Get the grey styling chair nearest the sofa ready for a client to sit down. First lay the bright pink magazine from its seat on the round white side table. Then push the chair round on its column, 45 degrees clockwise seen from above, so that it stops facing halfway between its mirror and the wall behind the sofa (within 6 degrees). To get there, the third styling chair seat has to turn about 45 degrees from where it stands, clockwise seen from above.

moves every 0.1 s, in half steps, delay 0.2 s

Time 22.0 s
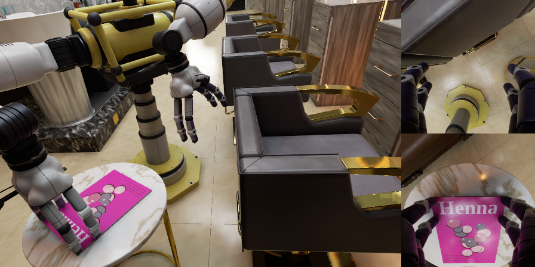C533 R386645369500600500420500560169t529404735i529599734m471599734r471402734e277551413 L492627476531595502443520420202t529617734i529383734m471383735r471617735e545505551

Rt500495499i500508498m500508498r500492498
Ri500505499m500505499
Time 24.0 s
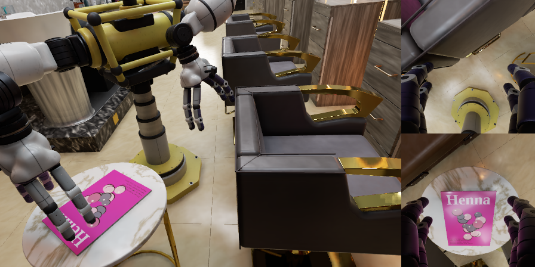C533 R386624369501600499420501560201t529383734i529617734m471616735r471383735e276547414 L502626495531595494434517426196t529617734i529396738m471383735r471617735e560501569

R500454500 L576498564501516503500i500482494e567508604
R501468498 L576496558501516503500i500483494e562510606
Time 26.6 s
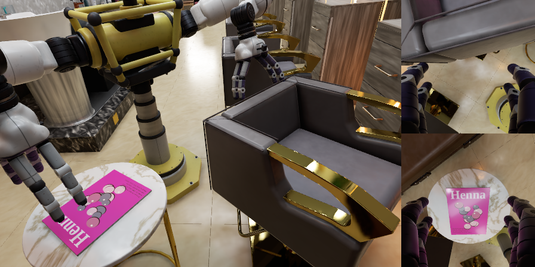C533 R386608369500600500420500560201t529383734i529617734m471616735r471383735e279543413 L559621534520595476410508457202t529617734i529382734m471383735r471617735e593517659

L480416522
L488428515e484468513
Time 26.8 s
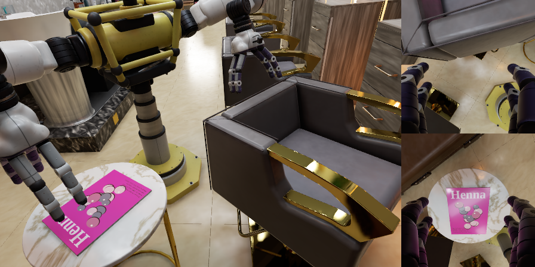C533 R386608369500600500420500560201t529383734i529617734m471616735r471383735e279543413 L555613539520595475410508457202t529617734i529383735m471383735r471617735e591514664

L492446510
L497468503
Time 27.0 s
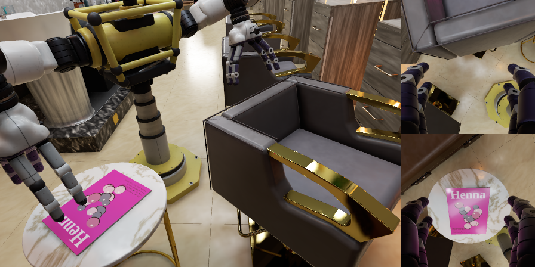C533 R386608369500600500420500560201t529383734i529617734m471616735r471383735e279543413 L553604541520595475410508457202t529617734i529383735m471383735r471617735e589512667

hold
L501500498
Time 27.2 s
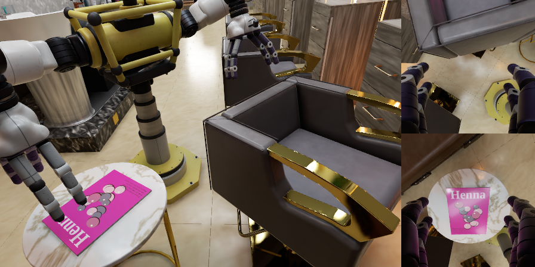C533 R386608369500600500420500560201t529383734i529617734m471616735r471383735e279542413 L552598542520595475410508457202t529617734i529383735m471383735r471617735e588510669

hold
hold
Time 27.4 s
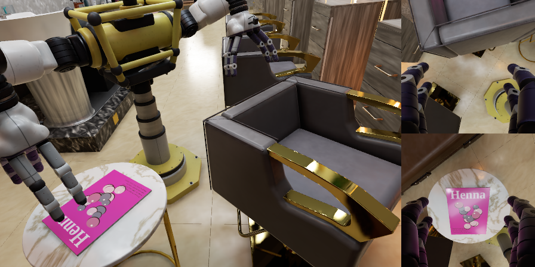C533 R386608369500600500420500560201t529383734i529617734m471616735r471383735e279542413 L552597543520595476410508457202t529617734i529383735m471383735r471617735e588509668

hold
hold
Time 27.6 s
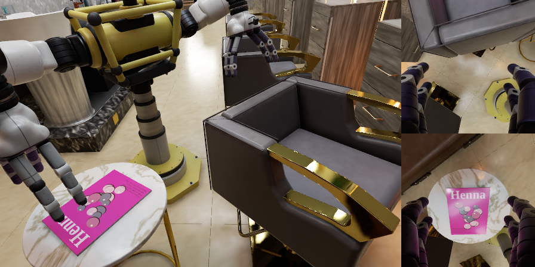C533 R386608369500600500420500560201t529383734i529617734m471616735r471383735e279542413 L552597543520595476410508457202t529617734i529383735m471383735r471617735e588509668

hold
hold
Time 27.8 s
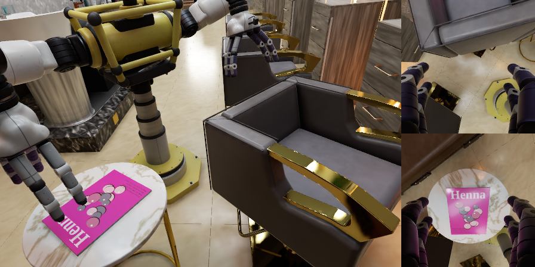C533 R386608369500600500420500560201t529383734i529617734m471616735r471383735e279542413 L552597542520595476410508457202t529617734i529383735m471383735r471617735e588509668

hold
hold
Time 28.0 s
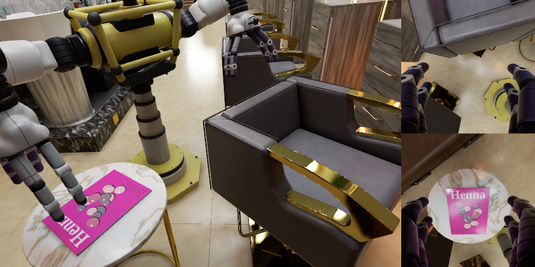C533 R386608369500600500420500560201t529383734i529617734m471616735r471383735e279542413 L552597543520595476410508457202t529617734i529383735m471383735r471617735e588509668

hold
hold
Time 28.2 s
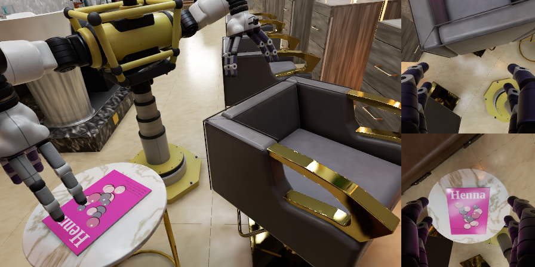C533 R386608369500600500420500560201t529383734i529617734m471616735r471383735e279542413 L552597542520595476410508457202t529617734i529383735m471383735r471617735e588509668

done
